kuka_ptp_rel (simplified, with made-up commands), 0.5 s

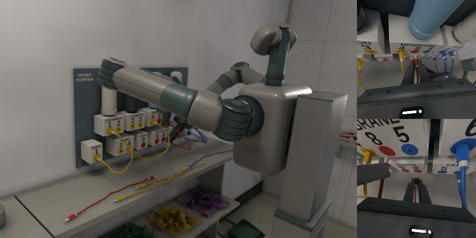R joints 107 33 -124 124 -131 50 -65, 616 -89 110, 50 26 -83, -1 -95 -31, 13. L joints 105 23 -102 118 -117 61 -68, 615 -45 219, 50 -35 -79, -1 -91 41, 14. Torso joints 725. Camera -341 969 590, 63 -74 -25, -75 -66 6

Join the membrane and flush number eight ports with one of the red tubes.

R: PTP_REL {A1 -0.19, A2 0.24, A3 -0.38, A4 -2.50, A5 0.28, A6 -2.88, A7 -3.35}
R: GRIP(0.0)
L: PTP_REL {A1 -0.29, A2 0.07, A3 -0.07, A4 -2.29, A5 -0.01, A6 -1.03, A7 -2.18}
L: GRIP(0.0)
